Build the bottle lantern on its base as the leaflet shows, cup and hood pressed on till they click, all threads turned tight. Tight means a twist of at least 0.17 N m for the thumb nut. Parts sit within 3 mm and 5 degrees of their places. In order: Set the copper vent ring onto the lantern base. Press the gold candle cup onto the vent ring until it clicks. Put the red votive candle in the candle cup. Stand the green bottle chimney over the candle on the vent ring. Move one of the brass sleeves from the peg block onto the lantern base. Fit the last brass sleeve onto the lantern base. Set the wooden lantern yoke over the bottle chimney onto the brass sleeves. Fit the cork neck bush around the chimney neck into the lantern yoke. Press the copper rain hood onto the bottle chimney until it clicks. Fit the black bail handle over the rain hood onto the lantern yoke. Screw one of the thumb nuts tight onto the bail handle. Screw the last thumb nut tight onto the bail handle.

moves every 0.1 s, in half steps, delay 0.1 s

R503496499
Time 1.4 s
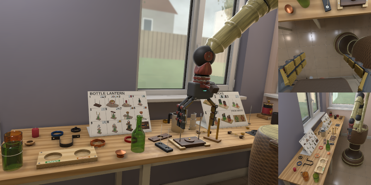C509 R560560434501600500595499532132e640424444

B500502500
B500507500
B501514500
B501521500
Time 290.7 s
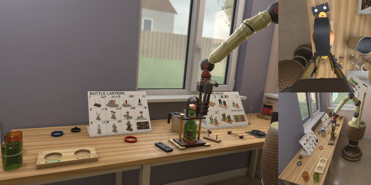C509 R599568534500600500457500590029e668430495

R501496498501386498500
R503496499501392498490
R504496497500430500500
R503496499500478500500
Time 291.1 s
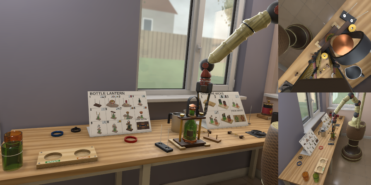C509 R599568534500600500406500535024e667430495

R504496497500540500500
R504496497499588502500
R504496497499612502495
R504496497500616500500
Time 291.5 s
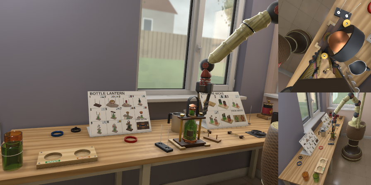C509 R599568534500600500424500565023e667430495

R504496497500616500500
R504496497500608500510
R503496499499568502506
R503496499499518502500
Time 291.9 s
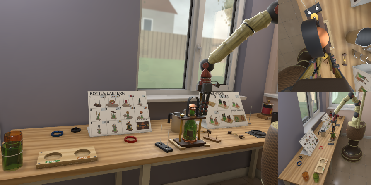C509 R599568534500600500492500600023e667430495

R503496499500458500500
R503496499501412498500
R501498498500390500500
R501498498500386500500
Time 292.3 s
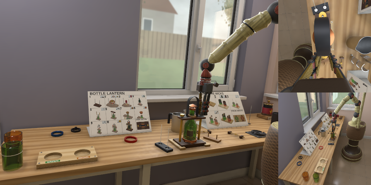C509 R599568534500600500448500585029e667430495

R503498499500386500500
R503496499502394501490
R503496499502430501500
R504496497500470500500
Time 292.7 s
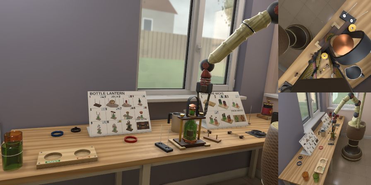C509 R599569534500600500406500535024e667430495

hold
R503496499500500500500
R503496499500500500495
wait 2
R504496500500546500500
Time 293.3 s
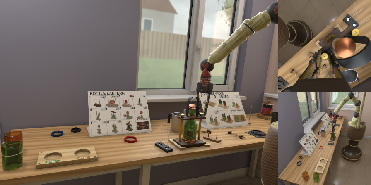C509 R599569534500600500404500529023e667430495

R504496500500594500500
R503496499500616500500
R503496499500616500500
R503496499500618500500
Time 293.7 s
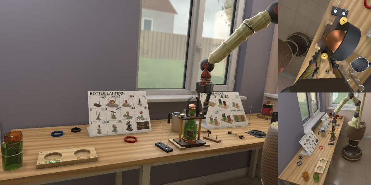C509 R599569534500600500431500573023e667430495

R503496499500610500510
R503496499500568500506
R503496499500516500500
R503496499500456500500
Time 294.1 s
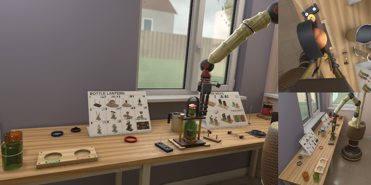C509 R599569534500600500496500600023e667431495

R503496499500414500500
R503496499500392500500
R504496497500386500500
R504496497502386501500
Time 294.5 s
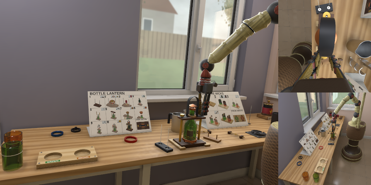C509 R599568534500600500440500580029e667430495

R503496499502394501490
R503496499500430500500
R501498498500476500500
R501498498500538500500
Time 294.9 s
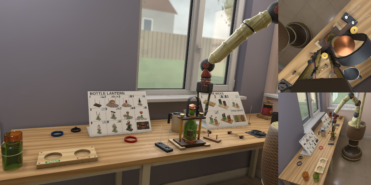C509 R599568534500600500405500532029e667430495

R503496499500588500500
R505496498500612500500
R504496497499616502500
R504496497499618502495
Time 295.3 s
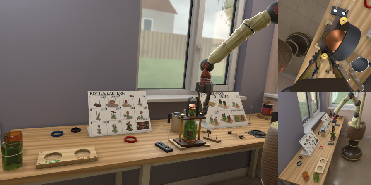C509 R599569534500600500431500573023e667430495

R503496499500610500510
R503496499500568500506
R503496499500516500500
R503496499500458500500
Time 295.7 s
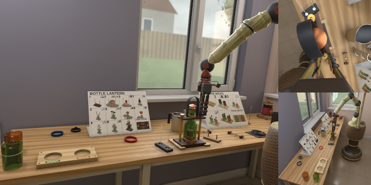C509 R599569534500600501495499600023e667430495

R503496499500414500500
R501496498500390500500
R501496498500386500500
R503496499500386500500
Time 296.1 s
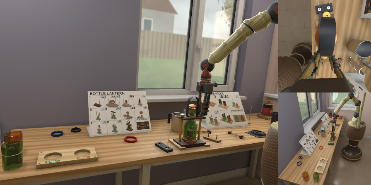C509 R599569534500600500439500580029e667430495

R503496499500394500490
R504496497502430501500
R504498497502478501500
R504498497500538500500
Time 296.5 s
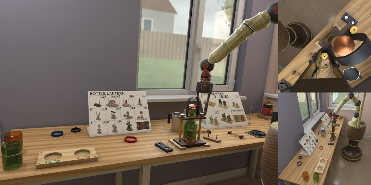C509 R599568534499600500405499531024e668430495

R503498499498588499500
R503498499498612499495
R503498499500616500500
R503496499500616500500
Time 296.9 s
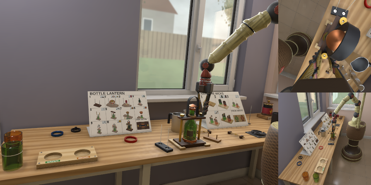C509 R599568534500600500439500579023e667430495

R503496499499610502510
R503498499499570502506
R503498499500518500500
R503498499500456500500
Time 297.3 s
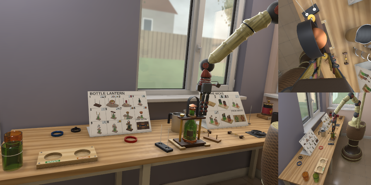C509 R599569534500600500495500600023e667430495

R503498499500412500500
R504496497502390501500
R504494497502386501500
R504496497503386499500
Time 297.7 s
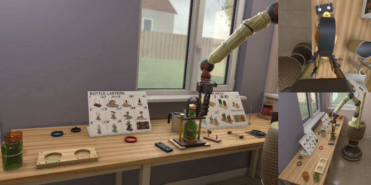C509 R599569534500600500448500585029e667430495

R503496499501394498490
R500498500500430500500
R500496500500470500500
hold
